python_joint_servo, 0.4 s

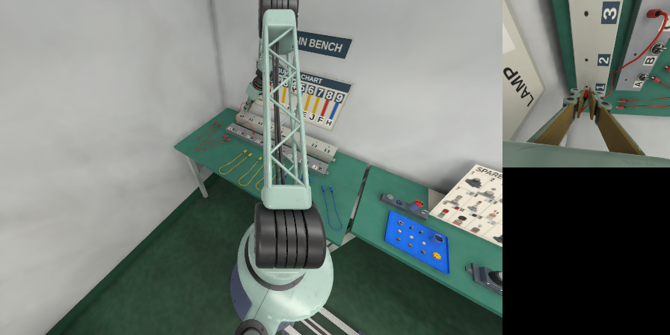R joints 56 60 77 41 32 -82, 711 -799 930, 46 -6 -89, 13 99 0, 13. Torso joints 224. Base. Camera 23 147 1648, 36 -52 -78, -82 -57 0
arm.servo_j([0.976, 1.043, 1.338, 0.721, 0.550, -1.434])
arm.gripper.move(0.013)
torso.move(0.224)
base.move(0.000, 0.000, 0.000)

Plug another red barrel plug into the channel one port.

arm.servo_j([0.956, 1.020, 1.419, 0.807, 0.407, -1.557])
arm.gripper.move(0.000)
